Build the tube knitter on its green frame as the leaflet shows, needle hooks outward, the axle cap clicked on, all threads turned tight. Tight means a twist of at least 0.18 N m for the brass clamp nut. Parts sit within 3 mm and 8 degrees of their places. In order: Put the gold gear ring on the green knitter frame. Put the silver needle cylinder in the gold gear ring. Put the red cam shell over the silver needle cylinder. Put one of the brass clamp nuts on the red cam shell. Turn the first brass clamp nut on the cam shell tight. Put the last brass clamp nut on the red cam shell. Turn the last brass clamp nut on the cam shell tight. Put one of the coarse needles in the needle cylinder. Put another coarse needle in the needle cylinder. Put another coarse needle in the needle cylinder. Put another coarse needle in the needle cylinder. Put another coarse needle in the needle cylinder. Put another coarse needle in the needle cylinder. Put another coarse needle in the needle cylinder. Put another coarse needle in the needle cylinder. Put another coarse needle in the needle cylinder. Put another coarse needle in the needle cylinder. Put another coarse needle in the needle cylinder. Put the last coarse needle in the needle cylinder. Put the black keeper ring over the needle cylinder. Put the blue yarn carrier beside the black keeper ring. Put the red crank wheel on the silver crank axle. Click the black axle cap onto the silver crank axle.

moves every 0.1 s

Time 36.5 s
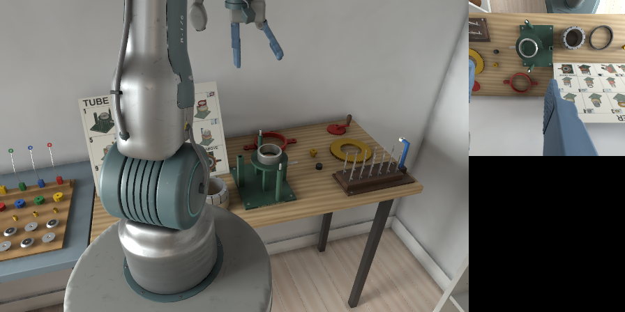C537 R502588462500600501400500504090e479488377

R499499499
B500497500
B501490500
B502480500
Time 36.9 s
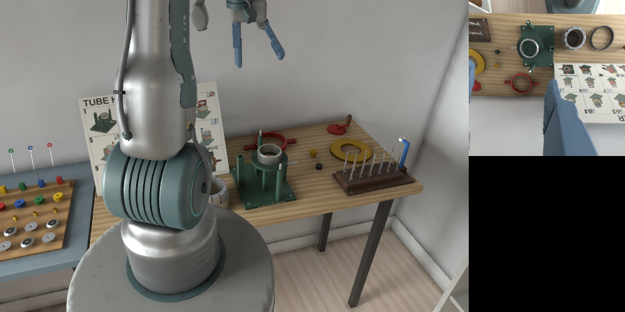C537 R504588462501600501400501504090e480488377

B502469500
B503460500
B504452500
B505444500
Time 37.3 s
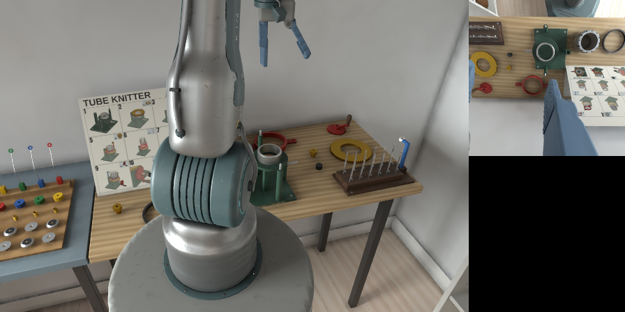C537 R522588463500600501400500504090e496488378

B505438500
B505434500
B505431499
B505430499
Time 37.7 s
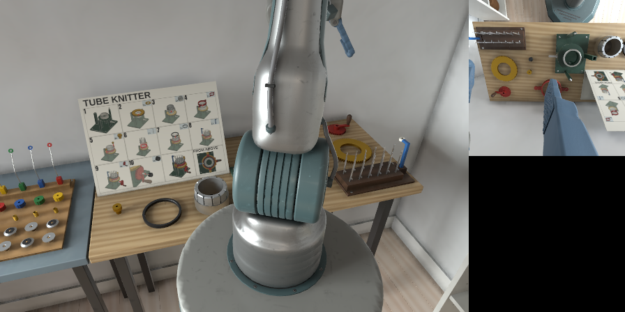C537 R551588464500600501400500504090e524488379

B505430500
B505432500
B505436500
B505441500
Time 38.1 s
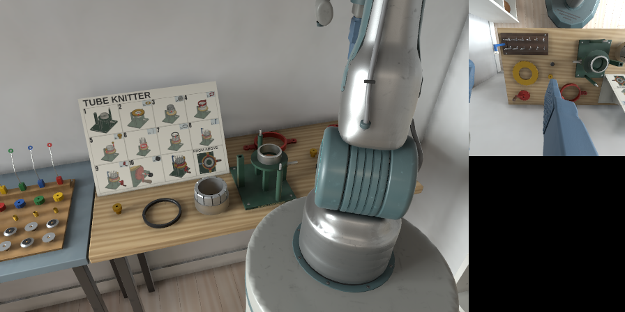C537 R580588465500600501400500504090e553488380

B504447500
B504455500
B503464500
B502474500
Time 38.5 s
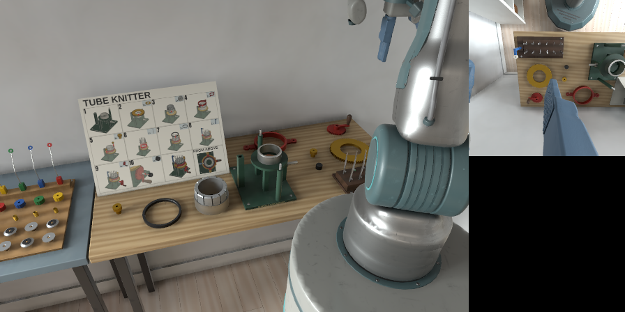C537 R597588466500600501400500504090e572488381

B501484500
hold
hold
B500500500
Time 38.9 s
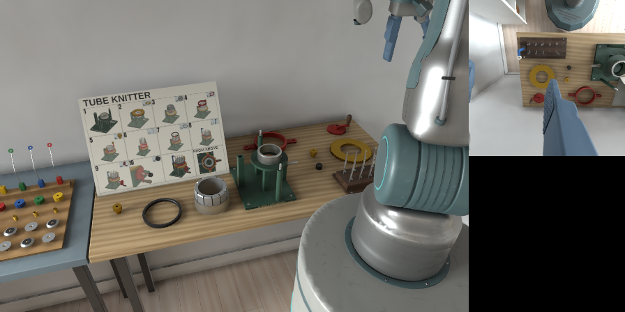C537 R599588466500600501400500504090e576488381

R500502499
R501509499e501510502
R500517499e501519502
R499523498e501524502
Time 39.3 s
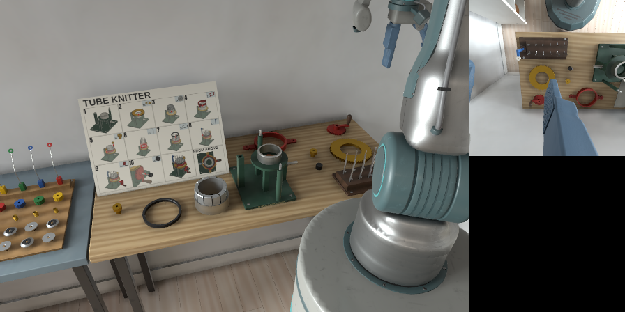C537 R600594466500600500400500504090e577492381

R499524499e501523503
R499522499e501522503
R499517499e500521501
R499510499e500518499
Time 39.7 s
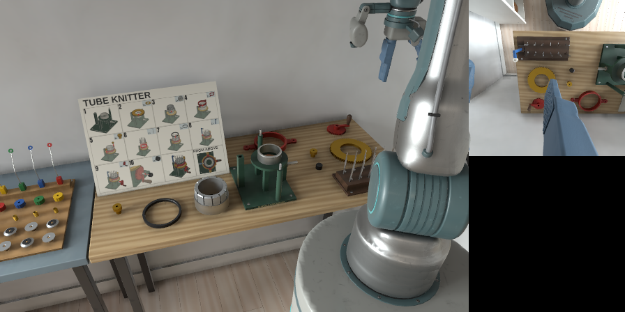C537 R600603466500600500400500504090e577501382

hold
hold
R500498499
hold
hold
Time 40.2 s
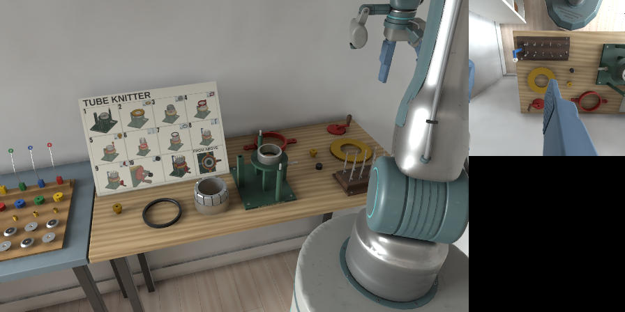C537 R600603466500600501400500504090e576503381

R498505502
R497513506499501501500
R496527513499503502500
R495539520500504503500
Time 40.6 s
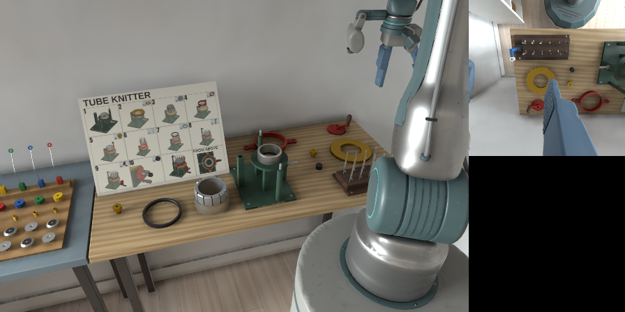C537 R599609469499600499400499506090e577505386

R495551526501505503500
R495557529501505504460
R494561530501501504460
R492562531501497504460
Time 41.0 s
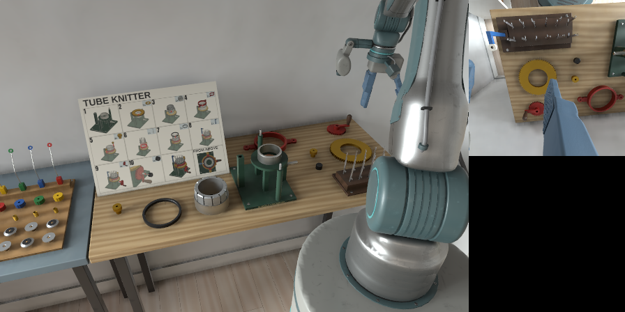C537 R596633481493600499401493511087e581516405

R491562530501494503460
R492561528502493501462
R494557520502494500500
R496550511502497500500
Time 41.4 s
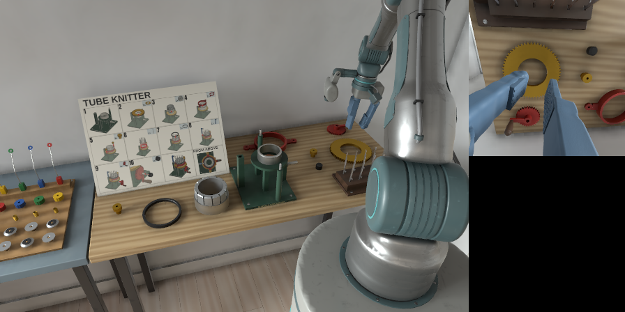C537 R593659493491600499400491502029e583533423

R498535504
R499521501502499500500
R500508500
hold
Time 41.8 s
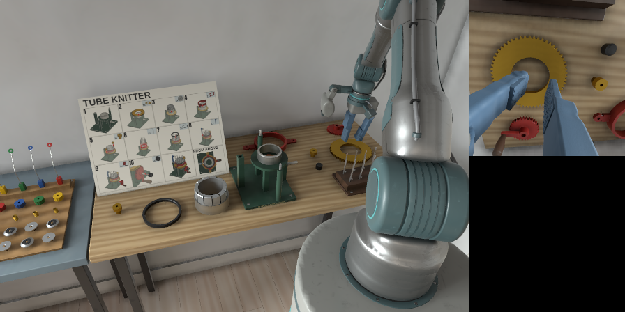C537 R593670494490600500400490501029e584539428

hold
R499499499
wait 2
R499498498
hold
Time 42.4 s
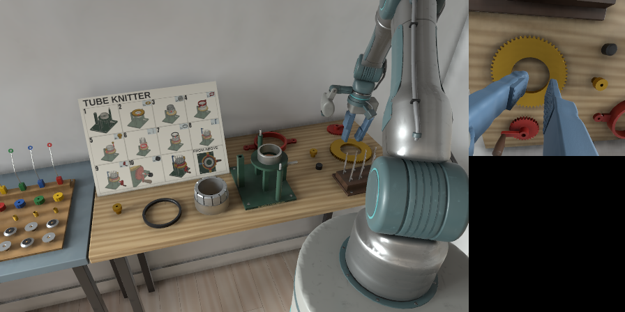C537 R593670494490600500400490501029e584539428

hold
R499498499
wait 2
R502505501
R504513503
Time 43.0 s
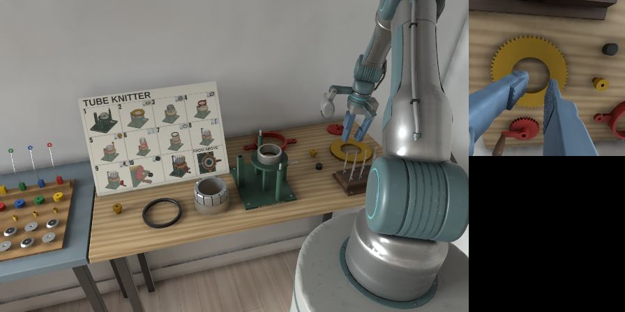C537 R593671494490600500400490501028e584540428

R504523503
R503527503500501500500
R500523501
R498515500500500500500
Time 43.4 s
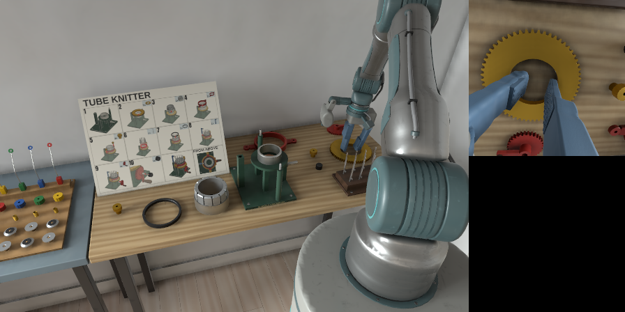C537 R594682496490600500400490501029e586547432

R497507499
R498503499
hold
R498501499500500500521
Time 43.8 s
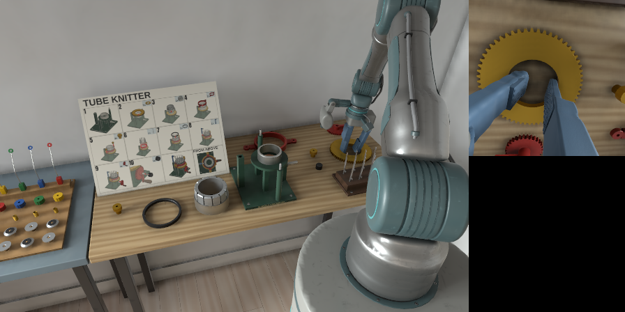C537 R594683496490600500400490501029e586549433

hold
hold
hold
hold
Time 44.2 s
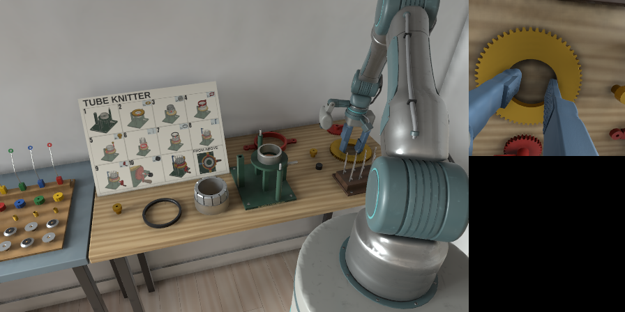C537 R593683496490600500400490501039e585549433

hold
hold
hold
hold
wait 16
